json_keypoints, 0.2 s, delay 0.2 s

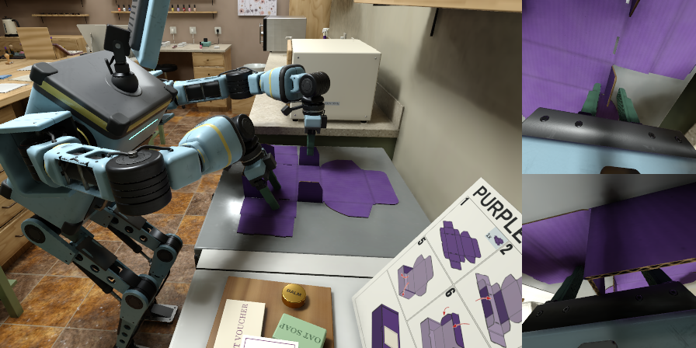R 591 -88 18, 49 3 -87, -8 100 -1, 92. L 673 141 59, 1 -4 -100, -8 100 -4, 30. Base. Camera 683 -837 491, -15 87 -48, 98 17 0
{"right": {"points": [532.6, -92.2, 123.4, 595.3, -144.3, 18.9, 586.3, -32.3, 18.1]}, "left": {"points": [672.0, 146.3, 178.9, 670.9, 166.5, 58.0, 674.8, 116.5, 60.0]}, "base": [0.0, 0.0, 0.000]}

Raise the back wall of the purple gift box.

{"right": {"points": [529.4, -91.4, 110.1, 593.8, -144.7, 7.3, 584.6, -32.8, 4.9]}, "left": {"points": [674.1, 145.6, 177.5, 673.1, 165.9, 56.6, 677.0, 115.9, 58.6]}}
